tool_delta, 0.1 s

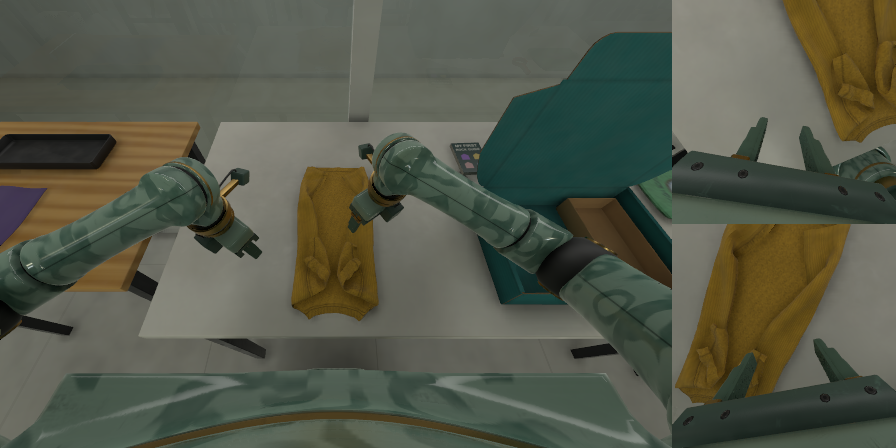R 73 480 327, -13 97 20, 79 -2 61, 80. L -185 471 250, 10 99 14, 79 0 -61, 45. Base. Head 0 57. Camera 565, 0 84 54, 100 0 0

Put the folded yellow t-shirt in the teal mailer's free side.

R469490490505497484497 L500520503497500517503 B500500500 E500499
